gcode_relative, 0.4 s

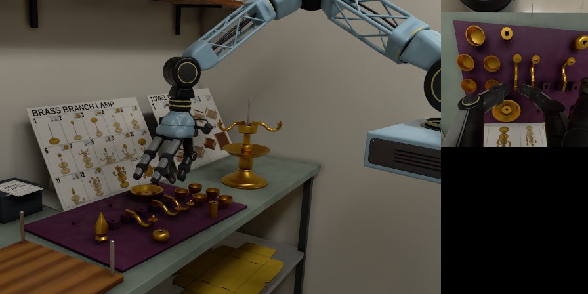R 645 361 107, -3 6 -100, -16 98 6, 16, tips 0 -21 176, 30 125 157, 0 19 178, -30 124 157. Camera -275 1194 476, 66 -72 -23, -73 -68 5

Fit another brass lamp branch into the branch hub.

G91 G1 X1.9 Y6.8 Z-16.3 A0.2 B-0.3 C-0.5 S16.0
